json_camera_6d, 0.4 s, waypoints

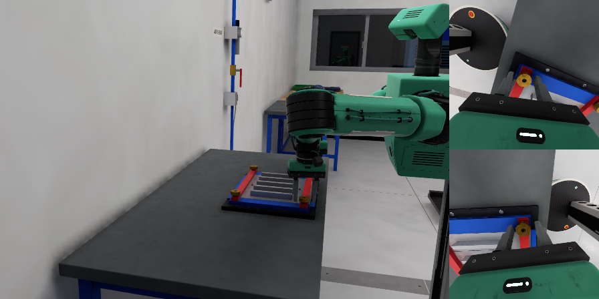R 336 83 1637, -2 98 22, 99 4 -11, 46. L 253 153 1331, -2 97 23, -100 -3 2, 46. Base. Camera 1356, 1 -97 -23
{"right": {"position": [0.336, 0.083, 1.637], "rotation": [0.120, -0.217, 0.969, 0.993, 0.042, -0.114], "gripper": 0.046}, "left": {"position": [0.253, 0.153, 1.331], "rotation": [-0.029, 0.228, -0.973, -0.999, -0.025, 0.024], "gripper": 0.046}, "base": [0.000, 0.000, 0.000]}

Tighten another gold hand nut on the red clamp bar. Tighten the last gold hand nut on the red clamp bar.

{"right": {"position": [0.338, 0.050, 1.635], "rotation": [0.120, -0.220, 0.968, 0.992, 0.048, -0.112], "gripper": 0.050}, "left": {"position": [0.253, 0.123, 1.318], "rotation": [-0.003, 0.227, -0.974, -1.000, -0.018, -0.001], "gripper": 0.051}, "base": [0.000, 0.000, 0.000]}
